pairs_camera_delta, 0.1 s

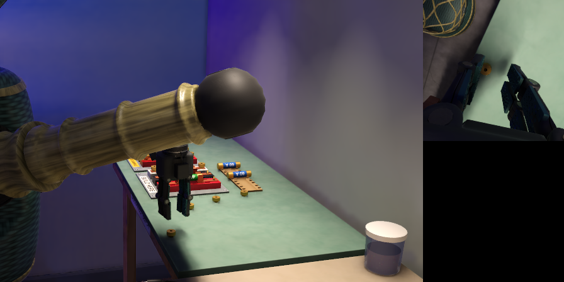R -95 170 1485, -3 96 26, 87 -10 48, 39. Base. Camera 621, 3 -97 -26

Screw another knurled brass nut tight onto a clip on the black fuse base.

position x=+2 y=+23 z=-5 rotation rx=-0.6 ry=-4.0 rz=-1.1 | base forward=+0 left=+0 turn_left=+0.0
